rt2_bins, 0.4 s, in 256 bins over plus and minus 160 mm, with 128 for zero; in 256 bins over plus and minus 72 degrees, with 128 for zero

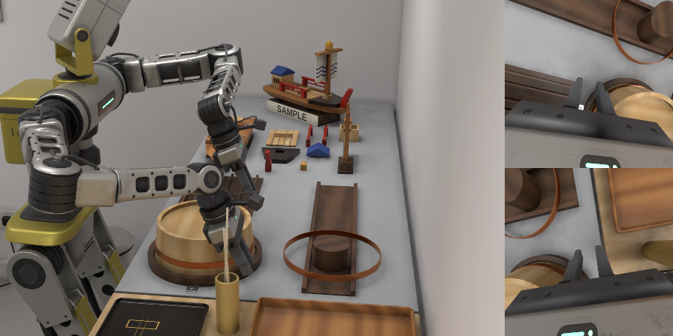R 486 -289 66, 40 7 -91, 6 -100 -5, 25. L 447 -3 109, 40 -1 -92, 7 -100 4, 25. Base. Camera 705 -1605 811, -14 92 -37, 99 15 -1

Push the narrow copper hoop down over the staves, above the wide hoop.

0 214 134 126 128 129 125 198 216 133 122 128 128 125 198 128 128 128
